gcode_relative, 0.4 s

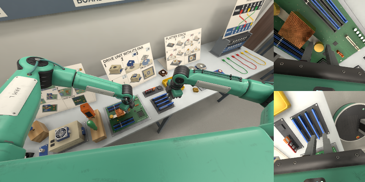R 467 -270 1001, 1 0 -100, -100 -5 -1, 18. L 466 5 899, 0 0 -100, 77 -64 0, 33. Base. Camera 129 -11 1582, 58 -7 -81, -13 -99 0

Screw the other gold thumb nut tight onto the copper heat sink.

T2 G91 G1 X0.1 Y0.5 Z-0.2 A-0.1 B0.6 C46.1 S32.9
